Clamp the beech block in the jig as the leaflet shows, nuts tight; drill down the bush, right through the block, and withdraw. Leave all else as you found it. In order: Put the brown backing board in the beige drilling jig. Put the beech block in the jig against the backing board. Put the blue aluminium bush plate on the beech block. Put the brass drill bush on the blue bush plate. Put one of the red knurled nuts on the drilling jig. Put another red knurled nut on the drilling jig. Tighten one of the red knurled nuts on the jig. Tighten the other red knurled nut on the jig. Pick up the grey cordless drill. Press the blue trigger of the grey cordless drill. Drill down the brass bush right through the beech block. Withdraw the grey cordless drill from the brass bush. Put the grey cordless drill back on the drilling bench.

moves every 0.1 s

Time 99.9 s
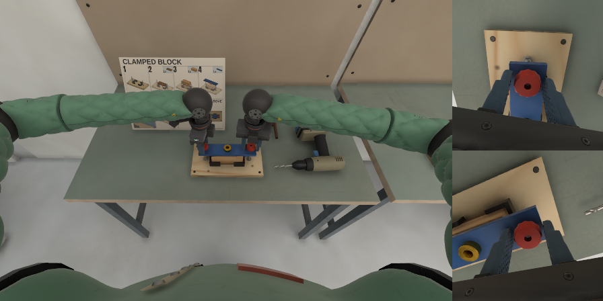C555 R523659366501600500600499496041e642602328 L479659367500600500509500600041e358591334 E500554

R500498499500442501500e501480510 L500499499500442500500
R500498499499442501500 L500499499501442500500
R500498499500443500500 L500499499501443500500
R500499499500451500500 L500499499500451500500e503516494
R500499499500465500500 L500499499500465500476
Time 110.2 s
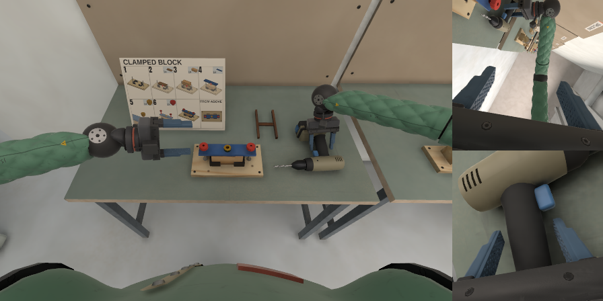C554 R599677379515588455402521508066e666588310 L476614343596521520515405528083e313583272 E500554

hold
R500499499500500500460
R500499499500500500460
R501499499500500500460
R501498499500500500460
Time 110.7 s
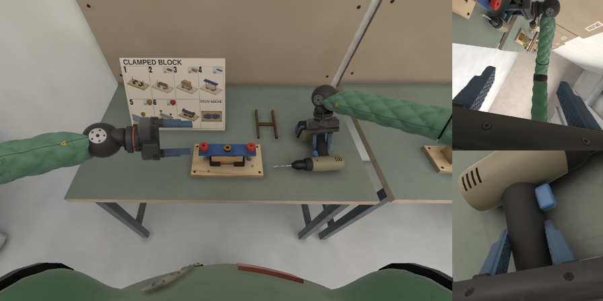C554 R599677379515588455402521508042e666588310 L476614343596521520515405528083e314584272 E500554

R500498499500500500490
R500498499500500500490
R500498499500500500490
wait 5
R500491499501502500500
R499481499501505501500
R497466499501509502500 L500498498
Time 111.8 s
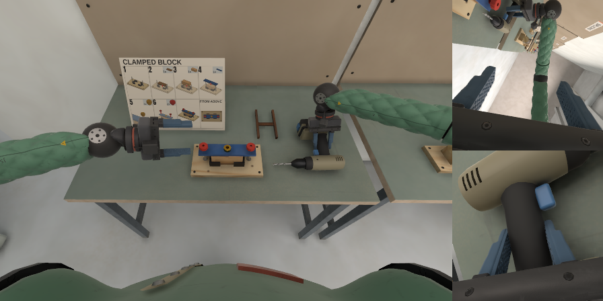C555 R599674378513588455403521513043e667587308 L475614343596521520515405528083e313583272 E500554

R495453500501513503500
R491451498500518503500
R487455497499522504500e507489495
R485463496498523504500e505492496
R485465496498524504500e506493494
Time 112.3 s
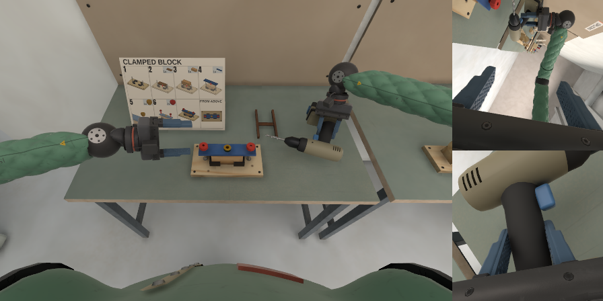C555 R593653377491588453414517549043e672581304 L475614343596521520515405528083e313583272 E500554

R484468496498523504500e505495494
R484469495497523505500e506496492
R483469495497523505500e506496491
R483471495497523504500e505497492
R481470495496524505500e505496492
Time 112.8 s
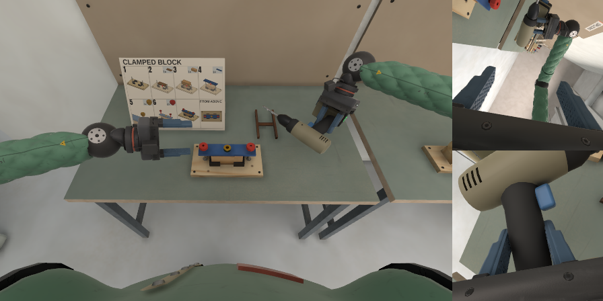C555 R584640374466584458443517580043e677577297 L475614343596521520515405528083e313583272 E500554

R480471494495523505500e505494493
R479471494495522505500
R478471494494522506500
R477471493492522507500
R476472492491521506500
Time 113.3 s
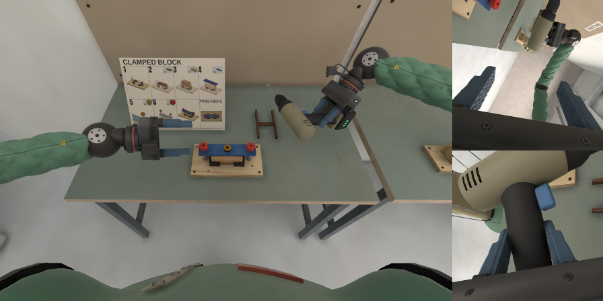C555 R573628371443575467480526594043e681574290 L475614343596521520515405528083e313583272 E500554

R474472492491520507500
R473472492491520507500
R472473491490519508500
R471473490489519508500
R470473490487519509500
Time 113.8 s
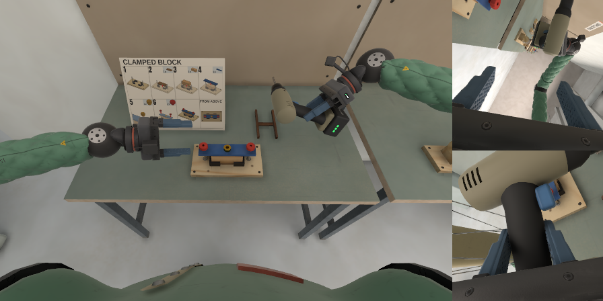C555 R558616367424562478511546588043e684573285 L475614343596521520515405528083e313583272 E500554

R470474490487518509500e501500498
R469475489487517510500
R469476489486516510500
R468477488485515510500
R468478489485515511500
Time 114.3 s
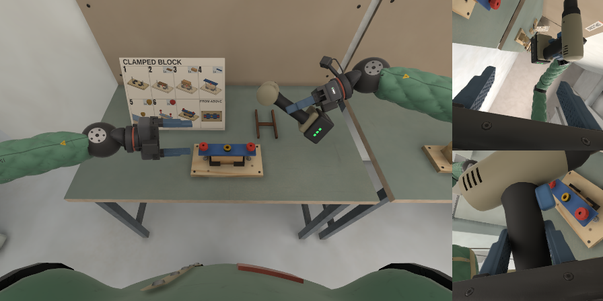C554 R542606361410543489526571565043e685573283 L475614343596521520515405528083e313583272 E500554

R467480488485514511500
R467481487484513512500e494508508
R466482487483512513500e493510510
R467484488484511513500e492513511
R467486487483510513500
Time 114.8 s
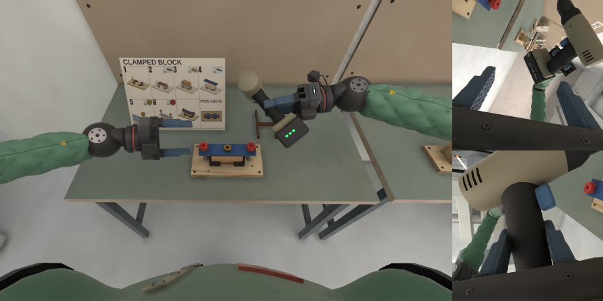C554 R524598356402521502520592532043e683577285 L476614343596521520515405528083e313583272 E500554

R467486487483509513500
R466486487483509514500
R467486487483510514500
R470489488484509513500
R475493490485508512500
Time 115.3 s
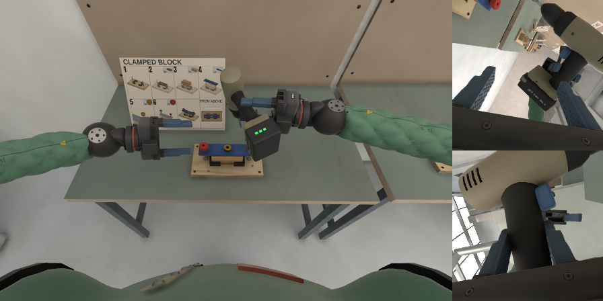C554 R508594350401501516501600499043e678588290 L476614343596521520515405528083e314583272 E500554

R482501492487506512500
R488508494489504511500
R495512497492503508500
R499510499495502506500
R500505499
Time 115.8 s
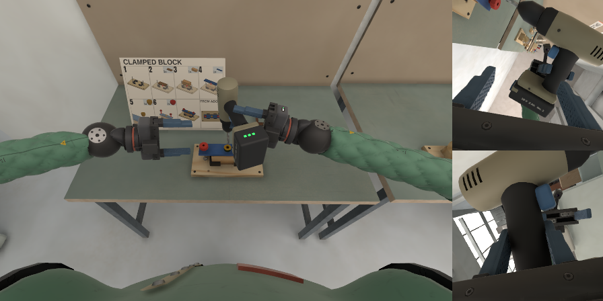C554 R504600349403490523486597482043e672608284 L476614343596521520515405528083e314583272 E500554

R500499498499500502500
hold
R500496499501500501500
hold
hold
